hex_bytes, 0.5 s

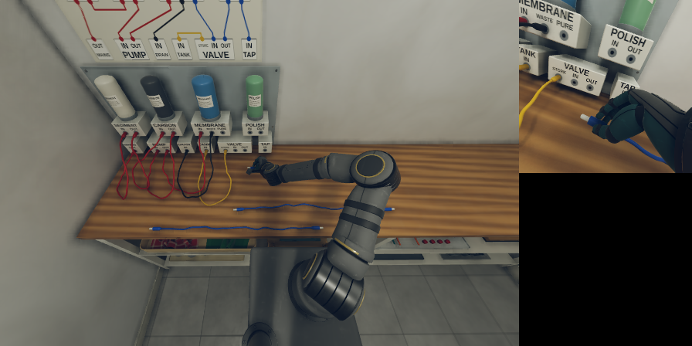R -21 640 530, -45 86 25, 19 -17 97, 9, tips 14 28 104, 20 49 105, 5 51 105. Base. Head 0 52. Camera 1537, 0 79 61, 100 0 0

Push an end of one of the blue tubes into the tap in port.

8B590959764A785C40FFF8077FB803800800800800800800800800800800800
